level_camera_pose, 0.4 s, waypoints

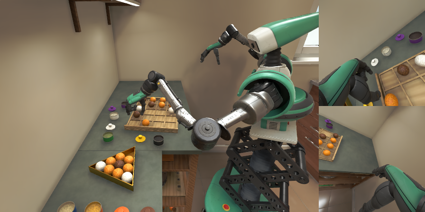R 342 294 1175, 0 100 0, -84 0 54, 96, tips 15 -12 123, 21 106 124, 4 106 125, -13 107 122, -28 104 102. L -126 448 759, -4 100 0, 100 4 0, 34, tips 15 -13 124, 15 -80 126, 6 -43 74, -10 -40 66, -22 -39 59. Camera 544, 0 47 88, 100 1 0
R586573544500600500416500554096t500500500i500500500m500500500r500500500l500500500 L469612440496600500600504500034t500500500i500500500m500500500r500500500l500500500

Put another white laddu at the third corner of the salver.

L469617478497600501600503495033
